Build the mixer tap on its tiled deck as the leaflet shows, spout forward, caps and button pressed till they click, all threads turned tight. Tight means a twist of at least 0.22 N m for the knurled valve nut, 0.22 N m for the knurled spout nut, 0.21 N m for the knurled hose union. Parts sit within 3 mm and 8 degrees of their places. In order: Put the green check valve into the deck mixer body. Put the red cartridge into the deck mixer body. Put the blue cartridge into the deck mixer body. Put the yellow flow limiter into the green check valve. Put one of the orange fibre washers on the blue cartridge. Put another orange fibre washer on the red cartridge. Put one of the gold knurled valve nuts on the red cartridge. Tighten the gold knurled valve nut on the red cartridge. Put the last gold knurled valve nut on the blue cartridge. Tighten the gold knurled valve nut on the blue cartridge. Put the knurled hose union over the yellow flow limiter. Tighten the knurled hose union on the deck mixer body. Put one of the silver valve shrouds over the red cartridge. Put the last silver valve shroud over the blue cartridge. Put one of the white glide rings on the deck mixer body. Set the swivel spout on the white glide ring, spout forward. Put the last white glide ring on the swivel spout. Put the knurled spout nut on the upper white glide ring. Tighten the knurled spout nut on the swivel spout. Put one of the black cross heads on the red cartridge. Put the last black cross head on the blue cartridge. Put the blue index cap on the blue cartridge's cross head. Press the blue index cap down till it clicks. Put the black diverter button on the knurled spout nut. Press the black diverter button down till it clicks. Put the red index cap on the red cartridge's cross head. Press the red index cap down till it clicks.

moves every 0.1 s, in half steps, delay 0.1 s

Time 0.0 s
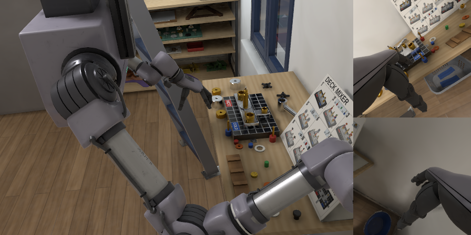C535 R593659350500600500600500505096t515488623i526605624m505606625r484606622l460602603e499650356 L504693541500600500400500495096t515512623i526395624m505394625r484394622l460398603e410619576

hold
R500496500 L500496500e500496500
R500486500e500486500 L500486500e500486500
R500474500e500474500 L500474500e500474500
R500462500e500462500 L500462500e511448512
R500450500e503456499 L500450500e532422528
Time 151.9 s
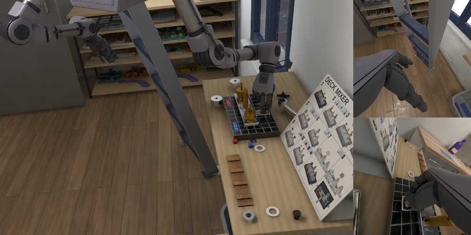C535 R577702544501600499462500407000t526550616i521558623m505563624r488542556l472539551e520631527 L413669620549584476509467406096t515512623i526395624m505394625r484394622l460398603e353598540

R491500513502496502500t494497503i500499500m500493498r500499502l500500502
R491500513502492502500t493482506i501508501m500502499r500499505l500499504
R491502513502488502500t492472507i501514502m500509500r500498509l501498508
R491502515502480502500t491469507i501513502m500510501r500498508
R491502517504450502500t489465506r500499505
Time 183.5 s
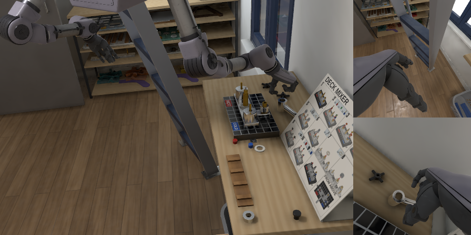C535 R598700564500600500599501510029t516516608i524577610m505543574r489540566l473538559e513632511 L413669621548584476510468406096t515512623i526395624m505394625r484394622l460398603e353598540

hold
hold
Rt500499504i500503505m500500504
Rt499492511i501512513m500505522
Rt499481515i502522515m500528544
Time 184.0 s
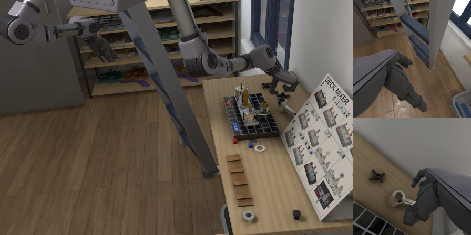C535 R598701564500600500599500511031t516515610i524579613m505543577r489540566l473538559e513632511 L413669621548584476510468406096t515512623i526395624m505394625r484394622l460398603e353599540

Rt500475511i502521510m500552545
Ri501516501m500553528
Ri501507499m500539508
Rt500496499m500519500
hold
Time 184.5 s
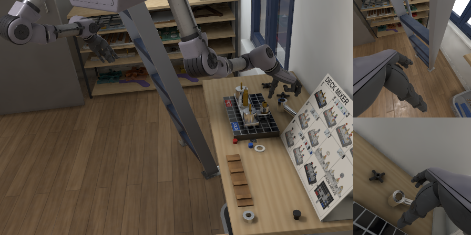C535 R598701564500600500599500511096t515489624i526606624m505604625r489540566l473538559e513632511 L413669621548584476510468406096t515512623i526395624m505394625r484394622l460398603e353599540

hold
R501506506500470500500t500503501i499494501m500495500
R501512510500440500500t500507501i499491501m500491500
R501512508500426500500t500510501i499489501m500489500
R501510510500424500500t500511500i499490500m500489500
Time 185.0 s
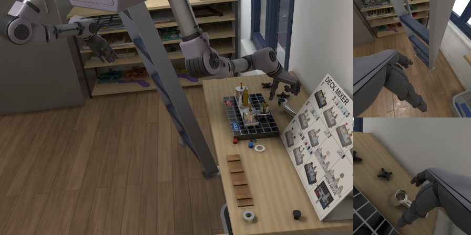C535 R598703566500600499590501543088t515495624i525597626m505598625r489540566l473538559e515630507 L413669621548584476510467406096t515512623i526395624m505394625r484394622l460398603e353599540

R501510510500424500500t500510500i499490500m500489500
R503510510500422500500t500511500i499491500m500489500
R503512510502424500500t500506500i500496500m500495500
R503510512502430500500t500502500i500501500m500499500
R501506510502454502500t500505500i500498500m500498500r500500499l500500499
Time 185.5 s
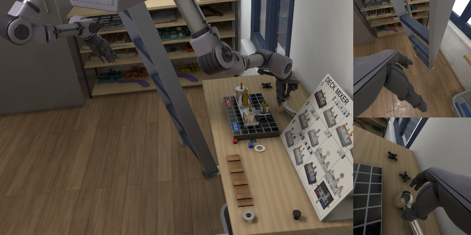C535 R598706568501600499544500590064t515507624i524586626m505586625r489540566l473538559e527625505 L413669621548584476510467406096t515512623i526395624m505394625r484394622l460398603e353598540

Rt500501500i500499500m500499500r500501500l500500501
Rt500502500i500499500r500501500l500500501
R498500498500500500500t500507500i500497500m500496500r500500498l500500499
R500500500t499500500i500499500m500499500r500499500l500500499
R500504500t500501500m500499500
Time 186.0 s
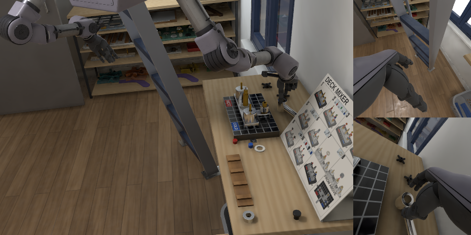C535 R598706569500600500536500593057t515512624i524584626m505583625r489541565l473538559e529624506 L413669621548584476510468406096t515512623i526395624m505394625r484394622l460398603e353599540

R500518502500502500500t500502500i500497500m500497500l500500501
R500530502500504500500t500506500i499493500m500493500
R500528502t500510500i499490500m500490500
R500518502t500511500i499489500m500489500
R500508500t500510500i499489500m500489500
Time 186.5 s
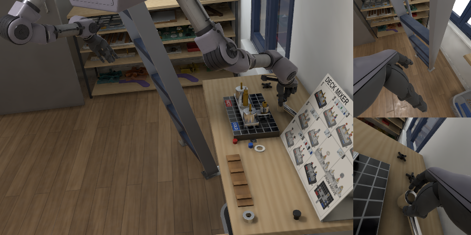C535 R598711569500600500538500593039t515520624i523574626m505574625r489540566l473538560e529625511 L413669621548584476510468406096t515512623i526395624m505394625r484394622l460398603e353599540

Rt500510500i499489500m500490500
Rt500498500i500497500m500501500
Rt501515496i499493498m500493497r500501499l500500499
Rt503531489i499486495m500486494r500500497l500500497
R500502500t504537486i499483494m500483493
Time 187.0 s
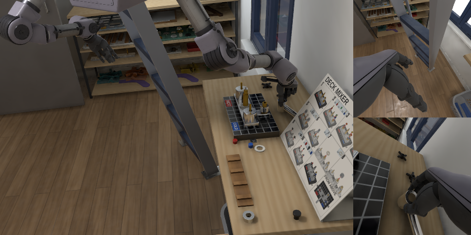C535 R598712569500600500538500593032t515523624i522569626m505570625r489540565l473538559e529625511 L413669621548584476510468406096t515512623i526395624m505394625r484394622l460398603e353599540

Rt503529491i499486496m500486495r500500497
R500496502t503528491r500500497l500500498
R500476500l500500498
R500450500500504500500r500500497l500500498
R498422498498518498500r500501497l500500498
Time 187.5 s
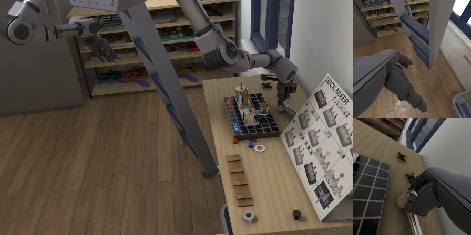C535 R598709569500600500538500593031t515523624i522569625m505570625r489540561l473538555e529625509 L412669621548584476510468406096t515512623i526395624m505394625r484394622l460398603e353599540

R490406497498536498500
R476406496498556496500t504532488i499484495m500484493r500501498l500501498
R465418493498568496500t504537485i498481494m500481492r500501498l500501498
R453430492496576496500t504538483i499482494m500479491
R447436489494582497500r500501499l500501498
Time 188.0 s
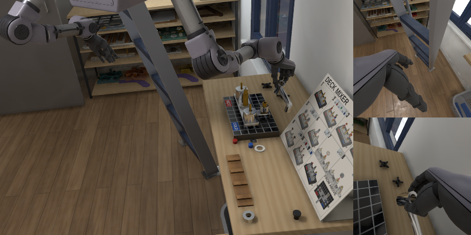C535 R591685567502600497578501562028t514525624i522566625m505570625r488542557l473539552e516625494 L413669621548584476510467406096t515512623i526395624m505394625r484394622l460398603e353599540

R441444487494586497500r500501499
R437450485492588497500t505537484l500501499
R432458484492586499500
R426464484492586501500
R418472481490584503500
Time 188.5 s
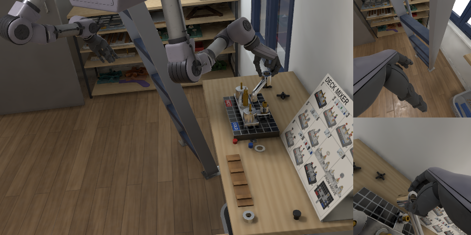C535 R574672562500600491599499489028t514525624i522566625m505570625r488543556l472540551e495634509 L413669621548584476510468406096t515512623i526395624m505394625r484394622l460398603e353599540

R416480481490578505500
R426494482492562505500
R445512489494544504500
R467516493496526504500
R488508499
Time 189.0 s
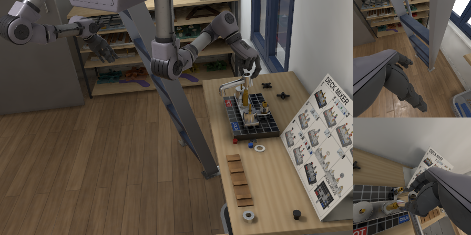C535 R558671558493599489583499444028t514525624i522566625m505570625r488543556l472540551e484636521 L412669621548584476510468406096t515512623i526395624m505394625r484394622l460398603e353599540

hold
hold
hold
hold
R503502506491498513500
R505506510486496523500
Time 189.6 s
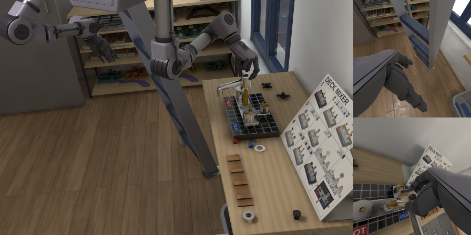C535 R558671558492599488582500442028t514525624i522567625m505570625r488543556l472540551e483636522 L413669621548584476510468406096t515512623i526395624m505394625r484394622l460398603e353599540

R507518509490496519500
R502532502
R498540498
R500540498
R502532500t506537484m500478490l500501500
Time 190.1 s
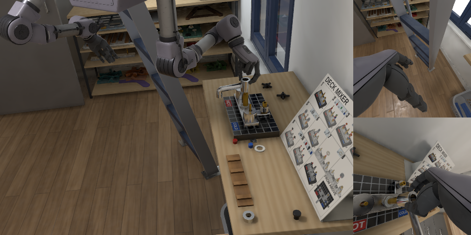C535 R558677559482596481583505444028t514525624i522567625m505570625r488543556l472540551e488636525 L412669621548584476510468406096t515512623i526395624m505394625r484394622l460398603e353599540

R500522500
R500510500
hold
hold
hold
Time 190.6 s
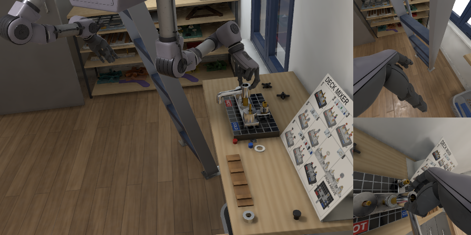C535 R558683559482597481583505444028t515525624i522567625m505570625r488543556l472541551e487636525 L413669621548584476510468406096t515512623i526395624m505394625r484394622l460398603e353599540

R500518500500508500500
R502538500500514500500
R502546500500518502500
R502544498500518502500
R500532500500512500500
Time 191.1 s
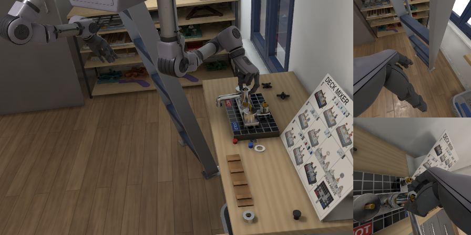C535 R558690559480596483576505436028t515525624i522567625m505570625r488543556l472541551e490636526 L413669621548584476510468406096t515512623i526395624m505394625r484394622l460398603e353599540

R500518500
R500508500
hold
hold
R500500500498508502500
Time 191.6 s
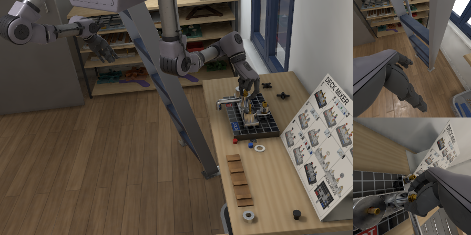C535 R558694559480597484574505433028t515525624i522567625m505570625r488543556l472541551e491636527 L413669621548584476510468406096t515512623i526395624m505394625r484394622l460398603e353599540

R500500500498514502500
R500500500500512500500
hold
hold
hold
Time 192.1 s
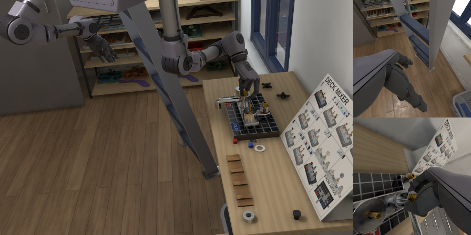C535 R558694559478597485569504428028t515525624i522567625m505570625r488543556l472541551e492636528 L413669621548584476510468406096t515512623i526395624m505394625r484394622l460398603e353599540

R500502498t502520494i499492498m500488496
R500504498t500501500i500499500m500499500
Rt500499500i500501500m500501500
R500504500
Rt500500499i500501500m500501500
Ri500501500m500501500
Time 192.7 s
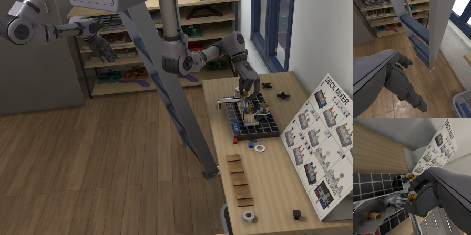C535 R558694558478596485569505428032t515523624i522568625m505571626r488543556l472541551e492636528 L413669621548584476510468406096t515512623i526395624m505394625r484394622l460398603e353599540

Rt500496500i500505500m500505500
R500496500t500492500i501511500m500508499r500498505l500498504
R500478500500496500500t500490500i501512500m500509499r500499505l500499504
R502456500502490498500t500494501i501507501m500505500r500500507l500499504
R512436497505476494500i500501500m500501500r500499506l500499504
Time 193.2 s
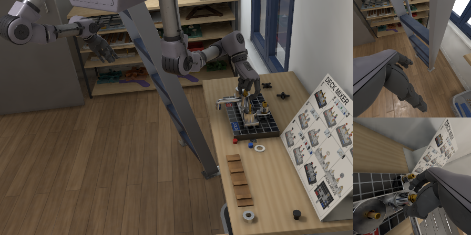C535 R558693558478596485570505428048t515516624i523578625m505579625r488541559l473539554e492636528 L413669621548584476510468406096t515512623i526395624m505394625r484394622l460398603e353599540

R528430494507462491500t500501500i500499500l500499504
R553452489509450489500t500501500i500499500r500499503l500499504
R577482485513440489500t500501500m500499500l500499502
R587512482515436489500r500500501
R589528482517436490500
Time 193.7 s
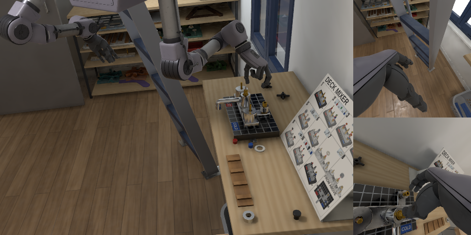C535 R570680557491599487591503459051t515514624i523579625m505580625r489540566l473538559e494635515 L413669621548584476510467406096t515512623i526395624m505394625r484394622l460398603e353599540

R583534485518444494500
R577530483516452497500
R561520489512466497500
R549512488508478497500
R528506494506490497500
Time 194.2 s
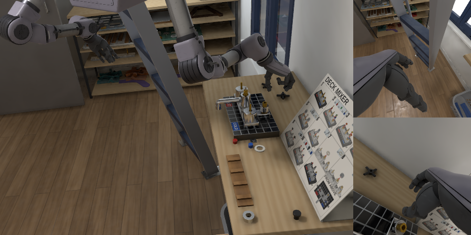C535 R591687554499600498600501507050t515514624i523579625m505579625r489540566l473537559e512626493 L413669621549584476510467406096t515512623i526395624m505394625r484394622l460398603e353598540

hold
hold
hold
hold
Rt500497501i501504501m500495498
Rt500489501i501512502m500483489
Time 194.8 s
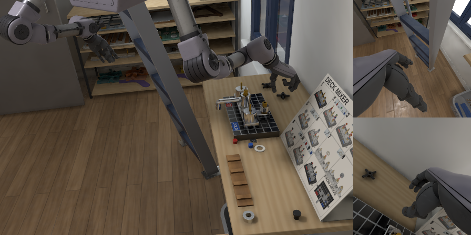C535 R594688553500600500600500509050t515514624i523579625m505579625r489540566l473537559e513626492 L413669621548584476510468406096t515512623i526395624m505394625r484394622l460398603e353599540

Rt500480500i502518501m500470471
Rt500478498i502519499m500470458
Rt500483497i501514497m500483464
Rt500492498m500494478
hold
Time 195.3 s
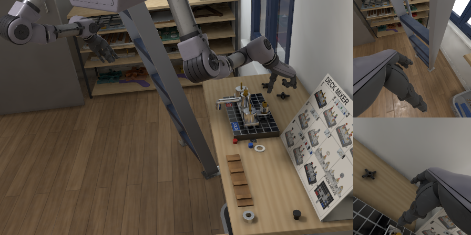C535 R594688553500600500600500509069t515490623i526602626m505544580r489540566l473537559e513626492 L413669621548584476510468406096t515512623i526395624m505394625r484394622l460398603e353599540

Rm500499496
hold
B499501496
B495504484
B490509467
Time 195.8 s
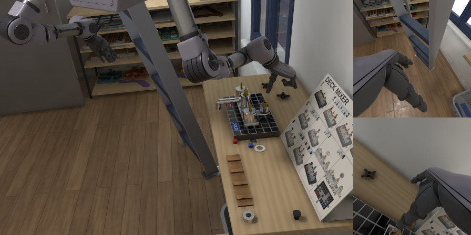C535 R594687552500600500600500508070t515488623i526602626m505543574r489540566l473537559e512626492 L413669621548584476509468406096t515512623i526395624m505394625r484394622l460398603e353599540

B485515450
B482518438
B481519434
B482518438
B485516447
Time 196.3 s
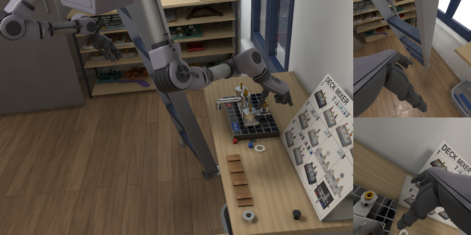C535 R579688520500600500599500489070t515488623i526602625m505543574r489540566l473537559e490626478 L415669623542584466490467406096t515512623i526395624m505394625r484394622l460398603e342599554

B489512461
B494506480
hold
hold
hold
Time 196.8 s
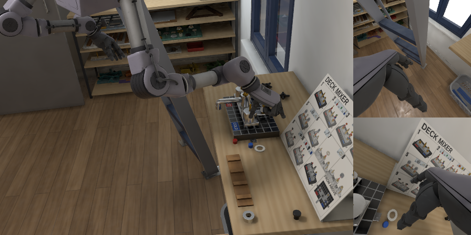C535 R569687506500600500598500479070t515488623i526602625m505543574r489540566l473537559e474626472 L417669625539584463481467407096t515512623i526395624m505394625r484394622l460398603e335599565

hold
R500500500
hold
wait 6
R495524498500484500500t500508501i500498500
R489550494500464500500t500512501i499494500
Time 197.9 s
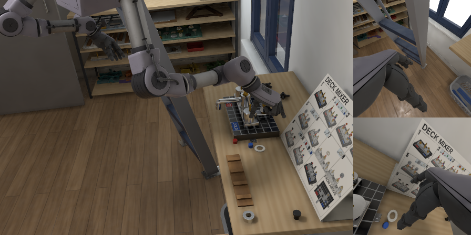C535 R570688507501600500598499481070t515488623i526602626m505543574r489540566l473537559e474626472 L417669625539584463481468407096t515512623i526395624m505394625r484394622l460398603e336599565

R483572490500440500500t500514501i499492500
R480584489500422500500t500512497i499493499
R483580490500424500500t500511491i499493497
R485570491500432500500t500511487i499491493
R491562493500442500500t500508488i499490489
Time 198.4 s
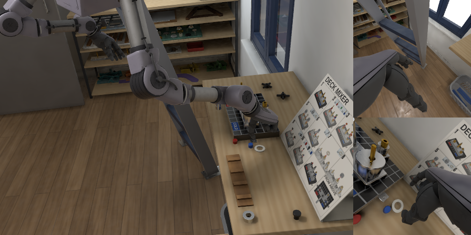C535 R565707504500600500593500537043t515509619i524589625m505543574r489540566l473537559e474624469 L416669625539584463481468407096t515512623i526395624m505394625r484394622l460398603e336599565

R493556494500452500500t500504493i499490486
R494546496500464500500t500502496i500496493
R497526499500480500500t500501500i500499498
Rt501506498i500497501m500500499r500500499l500500499
Rt500501500i500499499m500500499r500499500l500500501
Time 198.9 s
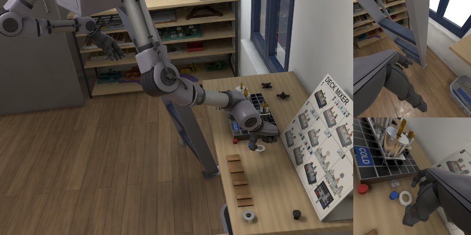C535 R564718504500600500576500565031t515515609i524579612m505543574r489540566l473537559e481624472 L417669625539584463481468407096t515512623i526395624m505394625r484394622l460398603e336599565

Rt500503499i500496498r500500499l500500499
R500502500t499497500i500501498m500500501r500500501l500500501
R499512503t500498500m500500501
R499520503i500502499
R499518503
R498514501
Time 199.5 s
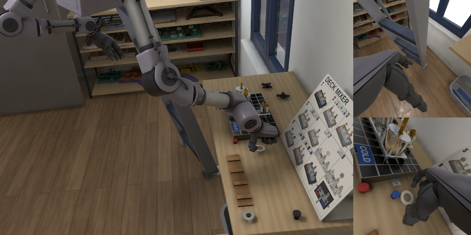C535 R564721504500600500576500565030t516516609i524578610m505543574r489540566l473537560e482625474 L417669625539584463481468407096t515512623i526395624m505394625r484394622l460398603e336599565

R500512500
R500512500
R500514500
R498514501
R501508502
